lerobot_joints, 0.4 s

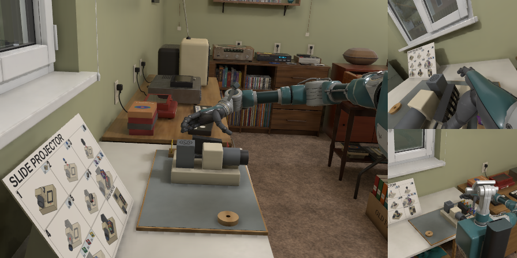R joints 58 64 -64 72 148 -51 -20, 599 -264 134, -11 84 -54, 97 20 11, 96, tips 15 -36 108, 21 129 107, 4 129 109, -13 130 105, -30 122 87. Torso joints 576. Camera 460 1011 555, 14 -94 -31, -99 -16 4
{"j1.pos": 57.5, "j2.pos": 64.4, "j3.pos": -64.5, "j4.pos": 72.5, "j5.pos": 147.6, "j6.pos": -51.5, "j7.pos": -19.6, "grip.pos": 100, "thumb_x.pos": 15.2, "thumb_y.pos": -35.7, "thumb_z.pos": 107.7, "index_x.pos": 21.3, "index_y.pos": 128.8, "index_z.pos": 107.5, "middle_x.pos": 4.0, "middle_y.pos": 129.3, "middle_z.pos": 109.2, "ring_x.pos": -12.7, "ring_y.pos": 129.8, "ring_z.pos": 105.5, "little_x.pos": -29.7, "little_y.pos": 121.9, "little_z.pos": 87.2, "t1.pos": 575.7}

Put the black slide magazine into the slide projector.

{"j1.pos": 50.5, "j2.pos": 61.1, "j3.pos": -55.3, "j4.pos": 68.0, "j5.pos": 148.6, "j6.pos": -55.8, "j7.pos": -20.7, "grip.pos": 100, "thumb_x.pos": 15.3, "thumb_y.pos": -35.9, "thumb_z.pos": 107.5, "index_x.pos": 21.2, "index_y.pos": 128.8, "index_z.pos": 107.3, "middle_x.pos": 4.1, "middle_y.pos": 129.5, "middle_z.pos": 109.1, "ring_x.pos": -12.6, "ring_y.pos": 129.9, "ring_z.pos": 105.4, "little_x.pos": -30.3, "little_y.pos": 123.8, "little_z.pos": 84.6, "t1.pos": 576.2}
